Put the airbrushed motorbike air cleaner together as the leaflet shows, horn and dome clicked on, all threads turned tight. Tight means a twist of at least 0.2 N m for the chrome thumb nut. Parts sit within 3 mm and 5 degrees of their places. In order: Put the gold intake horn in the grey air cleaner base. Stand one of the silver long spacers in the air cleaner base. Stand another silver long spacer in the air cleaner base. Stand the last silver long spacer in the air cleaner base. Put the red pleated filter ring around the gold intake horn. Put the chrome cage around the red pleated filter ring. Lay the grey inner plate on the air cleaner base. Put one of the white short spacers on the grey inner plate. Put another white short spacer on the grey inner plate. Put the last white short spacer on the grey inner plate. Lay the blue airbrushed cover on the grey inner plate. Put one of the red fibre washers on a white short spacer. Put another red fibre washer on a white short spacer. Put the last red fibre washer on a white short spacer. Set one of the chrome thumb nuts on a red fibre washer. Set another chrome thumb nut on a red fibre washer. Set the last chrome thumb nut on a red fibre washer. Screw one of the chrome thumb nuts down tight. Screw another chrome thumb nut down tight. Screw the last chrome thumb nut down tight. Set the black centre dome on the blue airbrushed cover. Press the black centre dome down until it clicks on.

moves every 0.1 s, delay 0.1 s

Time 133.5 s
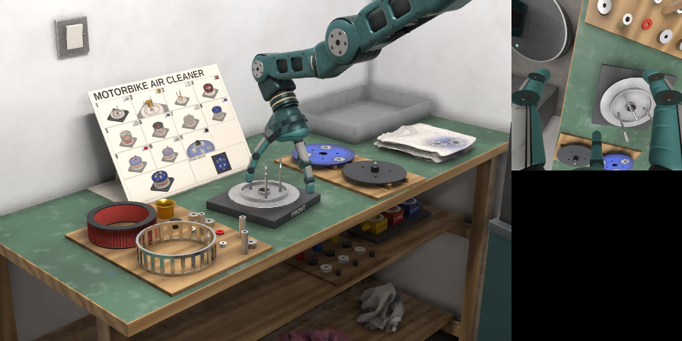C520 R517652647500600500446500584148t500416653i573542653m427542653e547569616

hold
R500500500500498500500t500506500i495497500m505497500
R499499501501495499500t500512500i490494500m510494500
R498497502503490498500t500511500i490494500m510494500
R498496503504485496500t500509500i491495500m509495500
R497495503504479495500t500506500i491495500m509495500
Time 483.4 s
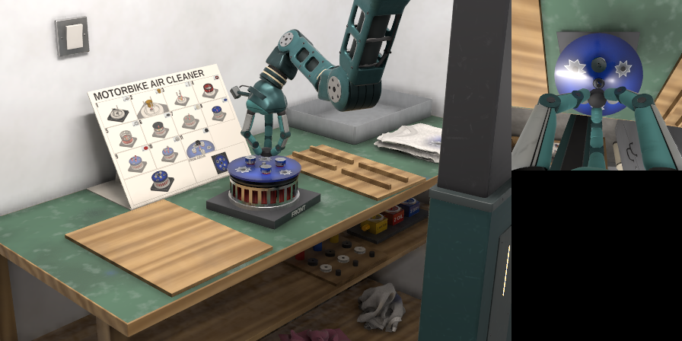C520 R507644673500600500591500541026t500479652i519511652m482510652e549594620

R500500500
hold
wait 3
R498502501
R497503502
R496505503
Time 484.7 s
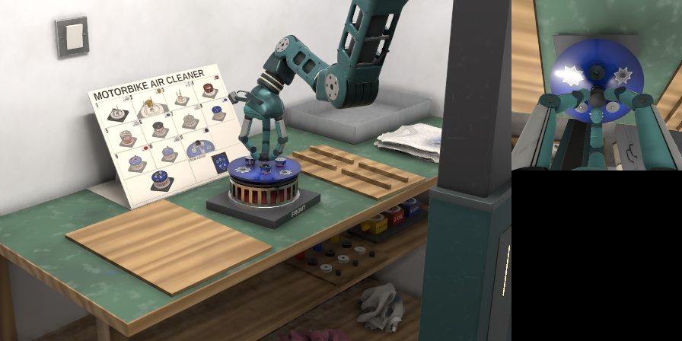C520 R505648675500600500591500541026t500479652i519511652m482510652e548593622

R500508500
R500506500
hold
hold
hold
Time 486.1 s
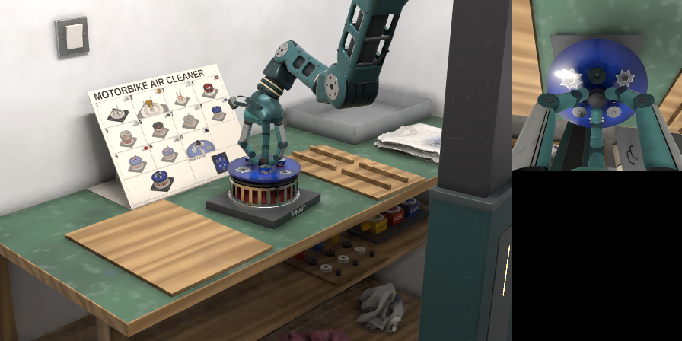C520 R505651675500600500591500541030t500477653i521512652m480511653e548593622

R500491500i502501500
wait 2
R500500500
hold
Rt500503500i498499500m503498500
Rt500509500i493496500m507496500
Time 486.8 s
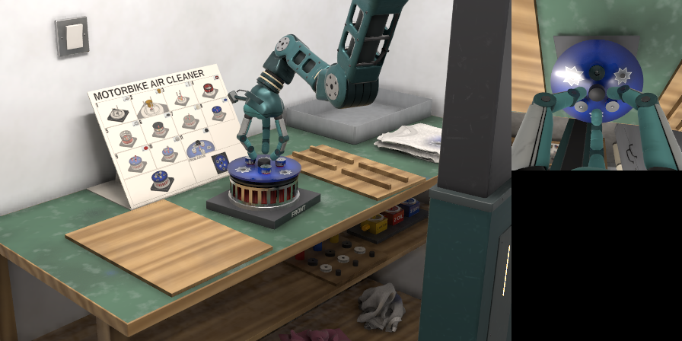C520 R505647675500600500591500541037t500473653i523513652m477514653e548593622

Rt500512500i490494500m511494500
Rt500503500i495497500m504498500
Rt500504498i495497498m506496497
Rt500503500i499499500m502499500
Rt500502500i499499500m502499500
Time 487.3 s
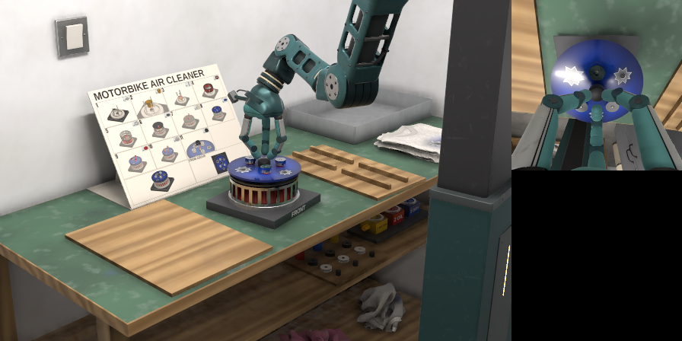C520 R505647675500600500591500541019t500482652i515509652m485509652e548593622

Rt500503499i495497498m505497498
Rt500501500i499500500m501499500
Rt500501500i499500500m501499500
Rt500504499i497498499m504498499
Rt500500501i500500501m499500501
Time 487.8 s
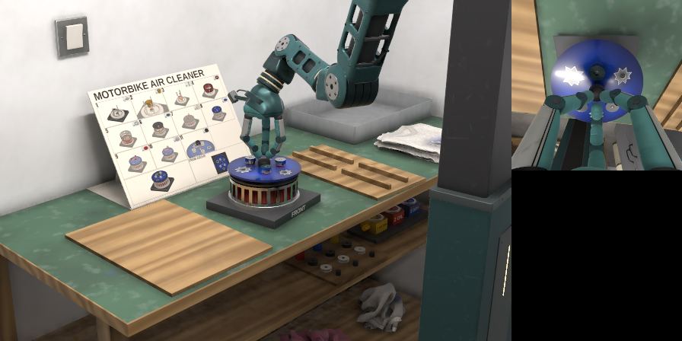C520 R505647675500600500591500541011t500486652i513507651m488507652e548593622

Rt500501500i499499500m501499500
R500502500t500498501i501501501m497502501
R500505500m498501501
R500508500
R500510500
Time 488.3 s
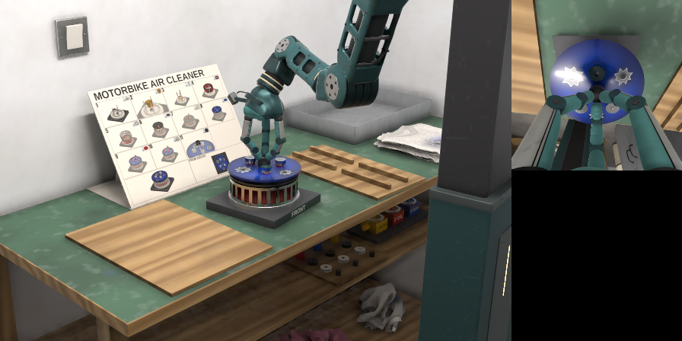C520 R505649675500600500591500541011t500486652i512507652m488507652e548593622

R500511500i501500501
R500513499
R499515499
R499516500i501501502
R499517500
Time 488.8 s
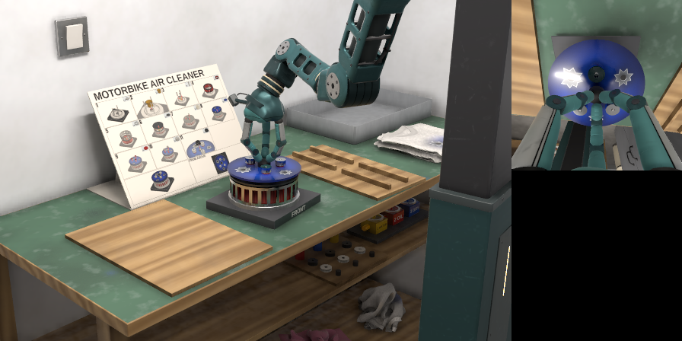C520 R505650675500600501591500540012t500486652i512507651m487507651e547593622

Rt500503499i500500501m502499500
Rt500506497i495497498m506497497
Rt500507497i494497497m507496497
R500515499t500505498i496498499m506497499
R500508499t500501499i499500500m502499500
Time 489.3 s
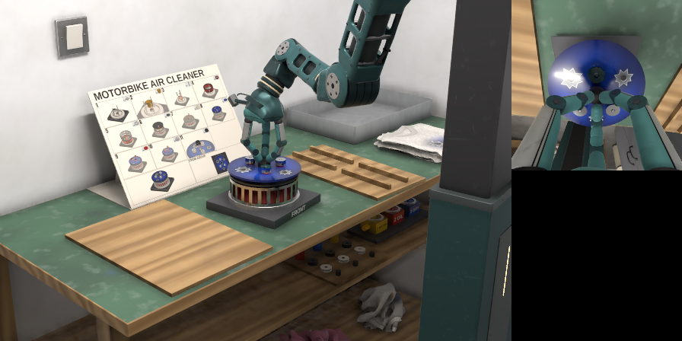C520 R505650675500600501591500540011t500486652i512507650m487508650e547593622

R500501499t500493500i506503502m495503501
R500497500t500488500i510506502m491505502
R500493499t500488501i512507502m489506502
Rm493504501
Ri503502500
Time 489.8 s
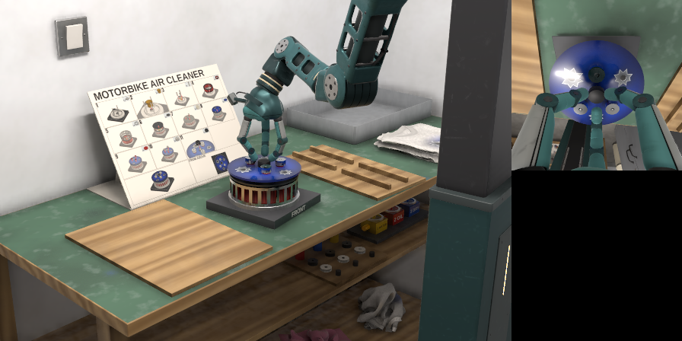C520 R504648675500600500591500541032t500475652i521512652m479512652e547593622

R500505500i501500500m499500500
R499511501
R499513501
R500511500
hold
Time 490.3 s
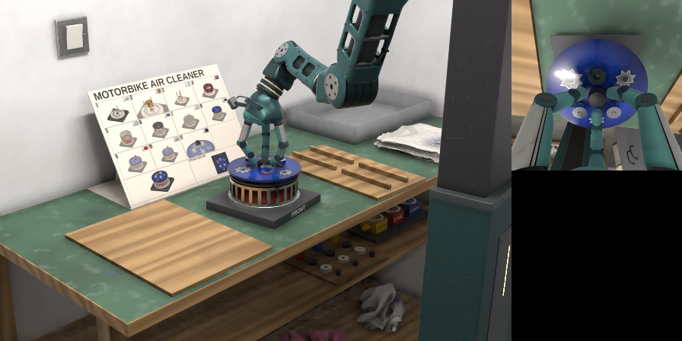C520 R504652675500600500591500541036t500474653i523513652m477513652e547593622

hold
R500500500
hold
Rt500503500i498499500m502499500
Rt500505500i497498500m504498500
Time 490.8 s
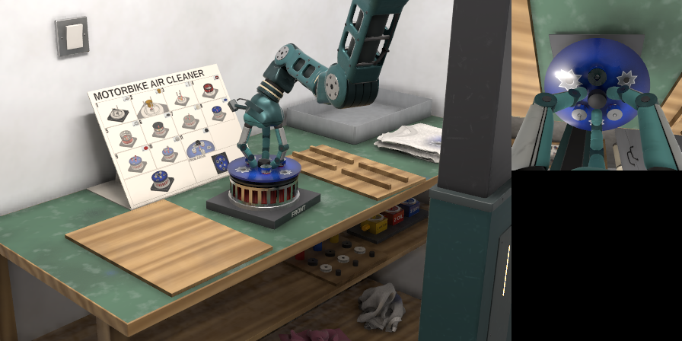C520 R505653675500600500591500541036t500474653i523513652m477513652e548593622

Rt500505500m504498500
Rt500505500i496498500m504498500
Rt500501500i496498500m504498500
Rt500502499i500500501m501500500
Rt500504498i498499498m503498498
R500499500i498499498
R500497500t500503499
R500496500
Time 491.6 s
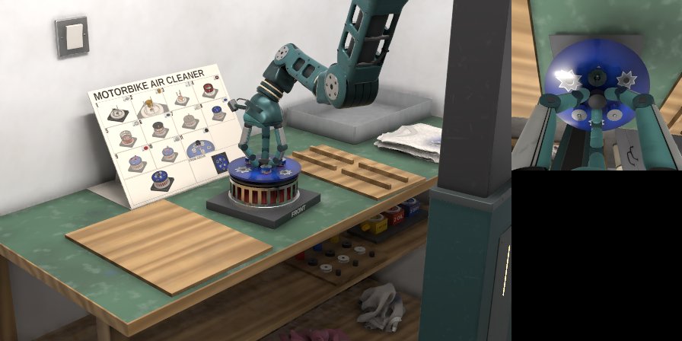C520 R504653675500600500591500541028t500479653i520512652m481511652e547593622

R500495500
hold
hold
Rt500502499m501499500
hold
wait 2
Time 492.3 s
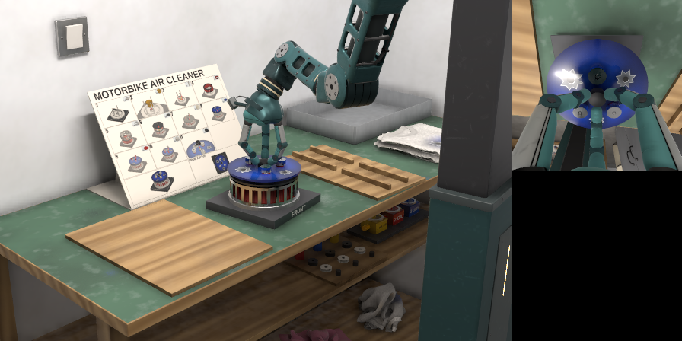C520 R504651675500600500591500541025t500480652i519511651m482510652e547593622

hold
Rt500501500
R500499500t500501500i499500500m499500500
R500498500t500499500i501501500
R501497500t500498500i502501500m498501500
R501494500t500497500i503502500m498501500
R501489498500501500500t500492500i506504500m494503500
R503480495500502500500t500488500i511506501m490506500
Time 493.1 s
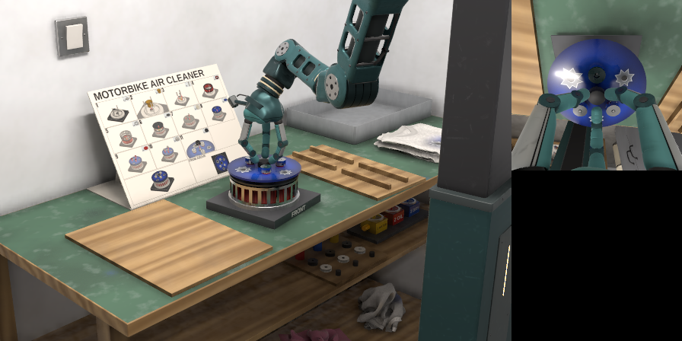C520 R505650675500600500591500541029t500478653i520512651m481511652e548593622

R506472491500504500500t500484500i515509501m486508500
R509466487500505500500t500485500i514508501m486508501
R511464484499506500500i508505501
R511464483499506500500i503502500m495503500
R510466485500505500500
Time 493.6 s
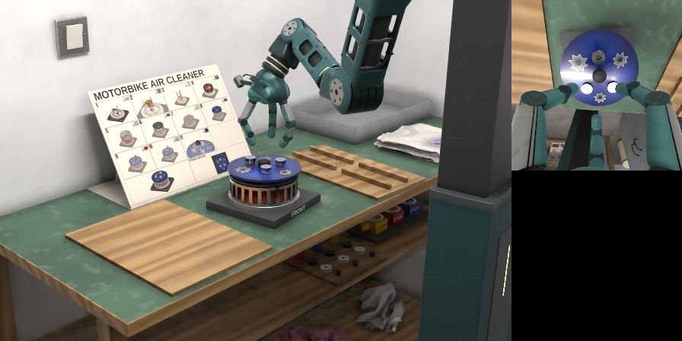C520 R508635670500600500594500534067t500458653i537521653m465520653e550595617

R508474488500504499500
R505483492
R502493496499501500500
R501498499
hold
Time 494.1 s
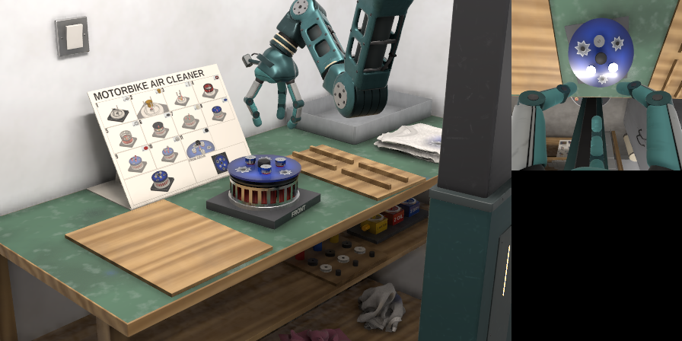C520 R511624665500600500596500528069t500457653i537521652m463521652e551596615

hold
hold
hold
hold
hold
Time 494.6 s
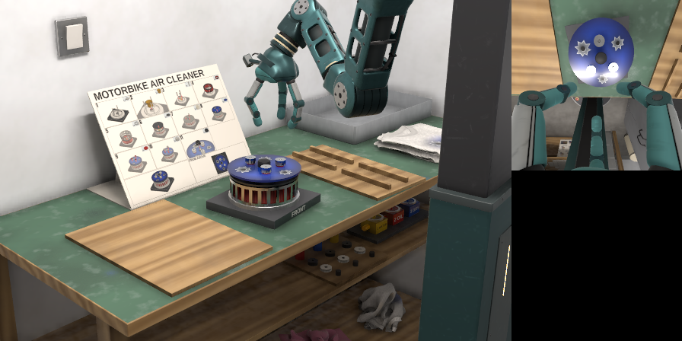C520 R512624665500600500596500528069t500457653i537521652m463521652e551596615

hold
hold
hold
hold
hold
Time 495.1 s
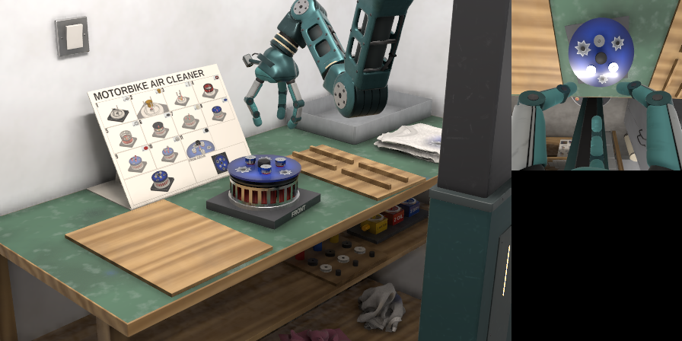C520 R512624665500600500596500528069t500457653i537521652m463521652e551596615

done
